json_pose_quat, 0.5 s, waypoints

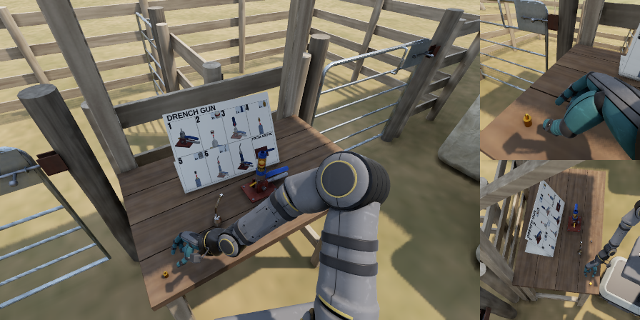R 351 280 48, -26 59 -77, 91 41 0, 17, tips 12 19 104, 13 60 105, 5 37 63. Base. Camera 22 146 711, 72 -11 -68, -15 -99 0
{"arm": {"position": [0.351, 0.280, 0.048], "rotation": [0.286, -0.509, -0.790, -0.187], "gripper": 0.017, "thumb": [0.012, 0.019, 0.104], "index": [0.013, 0.060, 0.105], "middle": [0.005, 0.037, 0.063]}, "base": [0.000, 0.000, 0.000]}

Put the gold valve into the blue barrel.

{"arm": {"position": [0.324, 0.312, 0.018], "rotation": [0.289, -0.495, -0.800, -0.178], "thumb": [0.013, 0.019, 0.104], "middle": [0.005, 0.037, 0.062]}}
